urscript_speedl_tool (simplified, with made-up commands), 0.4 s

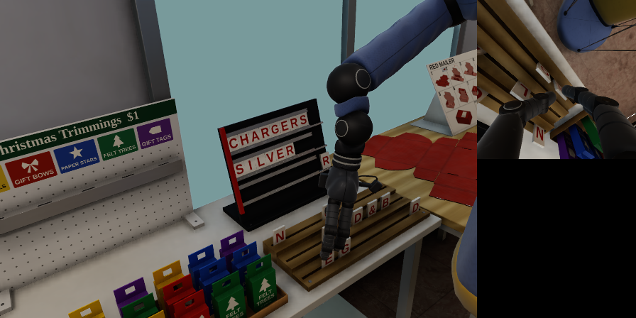R 165 562 706, -20 97 -14, -14 -17 -98, 30, tips 0 -12 177, 15 19 178, -15 62 178. Camera 627, -4 43 90, 100 9 0

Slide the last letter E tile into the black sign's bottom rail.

speedl(in_tool([0.009, -0.010, 0.051, 0.02, -0.01, -0.01]), a=5)
rq_move(204)
set_thumb([0.000, 0.000, 0.000])
set_index([0.000, 0.000, 0.000])
set_middle([0.000, 0.000, 0.000])
